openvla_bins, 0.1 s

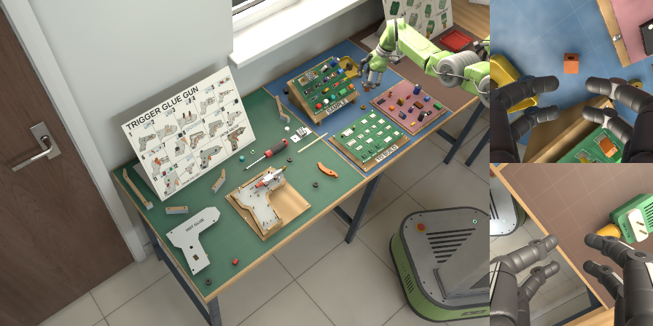R 916 -372 1668, 0 50 86, -12 -86 50, 29, tips 18 -22 146, 18 23 146, -18 22 146, -18 -23 147. L 481 -326 1733, -23 58 78, 7 81 -58, 25, tips 18 21 130, 18 -20 130, -18 -20 130, -18 20 130. Base. Camera 2009, 0 -58 -81

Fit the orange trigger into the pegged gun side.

128 128 128 128 128 128 58 128 128 128 128 128 128 128 128 128 128 128 128 128 129 129 128 128 128 52 128 128 128 128 128 128 128 128 128 128 128 128 128 128 128
